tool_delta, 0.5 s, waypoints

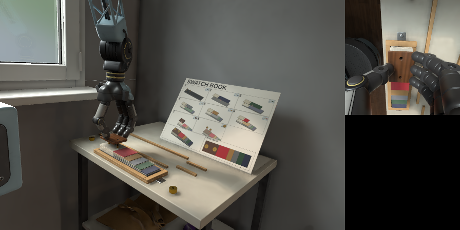R -182 272 800, 0 100 0, 67 0 74, 33, tips 0 -29 176, 30 27 178, 0 27 178, -30 27 177. Camera 1158, 2 24 97, 100 -9 0

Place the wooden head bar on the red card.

R501499509501500500485t500520492i500489496m500490497r500493498
